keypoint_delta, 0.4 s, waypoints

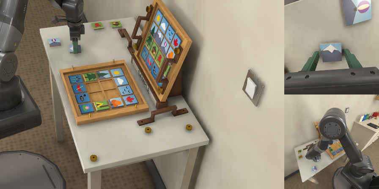R -226 1178 1612, 0 100 0, -18 0 98, 66. Base. Camera 2019, 5 67 74, 100 -8 0

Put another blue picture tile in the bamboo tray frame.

R500501500496499522504499477 B500500500
